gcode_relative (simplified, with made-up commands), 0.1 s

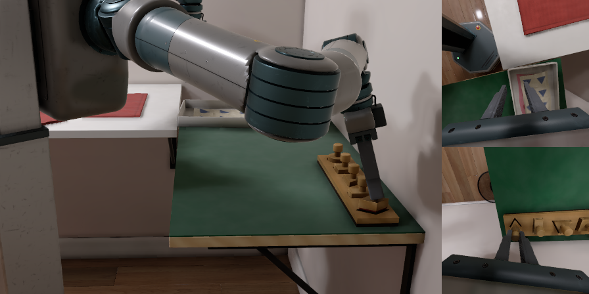R 378 -570 61, 20 -23 -95, 76 65 0, 20. L 473 136 147, 0 0 -100, 67 74 0, 48. Base. Camera -432 -1085 466, 60 72 -33, 77 -64 1

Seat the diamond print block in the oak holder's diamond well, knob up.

T1 G91 G1 X0.6 Y0.1 Z-3.6 A0.0 B0.0 C0.0 S0.0
